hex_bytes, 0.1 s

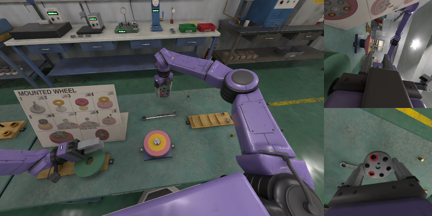R 9 470 522, 0 100 0, 79 0 61, 80. L -269 459 185, 94 0 34, 0 -100 0, 32. Base. Head -14 50. Camera 586, 0 77 64, 100 0 0

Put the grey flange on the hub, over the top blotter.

7E87F37988018027AB3EA800800800800800800A97800800800800800
